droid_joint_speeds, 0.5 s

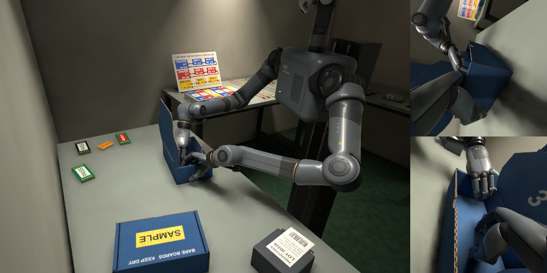R joints 25 27 -34 95 53 -66 -27, 561 -63 19, 0 -1 -100, 41 91 0, 37, tips 17 21 123, 26 72 124, 6 76 124, -16 81 121. L joints 19 52 -53 111 26 -25 -20, 553 94 35, 59 -2 -81, -20 97 -16, 23, tips 17 -27 123, 25 -67 124, 6 -67 125, -14 -67 121. Torso joints 660. Base. Camera 664 916 644, -18 -87 -46, -98 19 3

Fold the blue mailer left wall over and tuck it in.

[0.12, 0.09, 0.10, 0.24, 0.13, -0.27, 0.10, 0.31, 0.001, -0.004, -0.001, 0.000, 0.006, -0.001, 0.000, 0.007, -0.002, 0.000, 0.000, 0.000, 0.65, 0.37, -0.18, 0.22, 1.27, -0.38, -0.10, 0.69, 0.000, 0.000, 0.000, 0.000, 0.000, 0.000, 0.000, 0.000, 0.000, 0.000, 0.000, 0.000, 0.001, 0.000, 0.000, 0.000]
